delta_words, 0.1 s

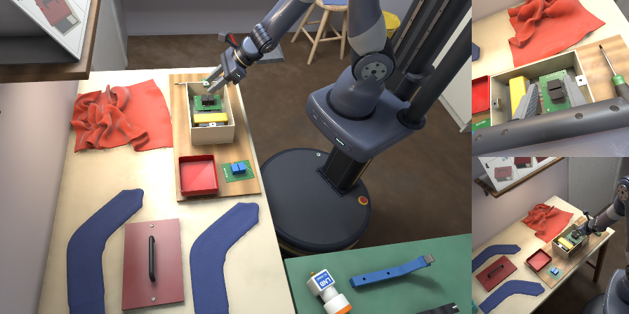R -24 701 816, -67 73 -12, -15 1 99, 44. Base. Camera 843, 6 80 60, 100 -8 0

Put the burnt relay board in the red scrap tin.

R down 20 near 1 ccw 1 tipleft 2 B500500500
